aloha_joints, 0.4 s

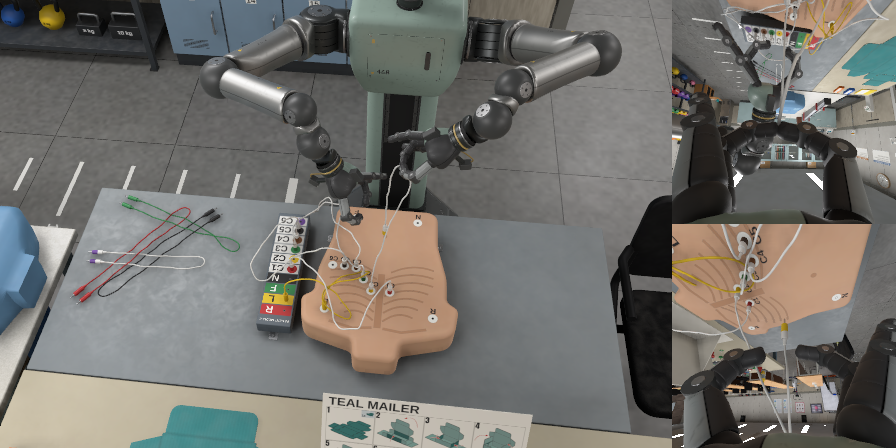R joints 100 41 -82 101 -70 17 -9, 568 -60 274, 12 52 -84, -97 23 0, 31, tips 0 -29 129, 23 101 131, 0 20 131, -23 103 129. L joints 127 38 -105 91 -40 46 -1, 581 16 452, 7 -75 -66, 100 7 2, 0, tips 0 2 128, 23 -87 142, 0 -13 129, -23 -77 146. Torso joints 681. Base. Camera 1559 21 1571, -59 -9 -81, -13 99 -2
[2.222, 0.664, -1.835, 1.596, -0.697, 0.804, -0.013, 0.00, 0.000, 0.002, 0.128, 0.023, -0.087, 0.142, 0.000, -0.013, 0.129, -0.023, -0.077, 0.146, 1.747, 0.714, -1.434, 1.769, -1.220, 0.305, -0.155, 0.24, 0.000, -0.029, 0.129, 0.023, 0.101, 0.131, 0.000, 0.020, 0.131, -0.023, 0.103, 0.129, 0.681, 0.000, 0.000, 0.000]

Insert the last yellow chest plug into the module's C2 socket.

[2.222, 0.664, -1.835, 1.595, -0.697, 0.805, -0.013, 0.00, 0.000, -0.009, 0.120, 0.023, -0.089, 0.140, 0.000, 0.005, 0.118, -0.023, -0.077, 0.146, 1.721, 0.689, -1.443, 1.764, -1.198, 0.274, -0.149, 0.18, 0.000, -0.021, 0.129, 0.023, 0.103, 0.129, 0.000, 0.019, 0.131, -0.023, 0.103, 0.129, 0.681, 0.000, 0.000, 0.000]
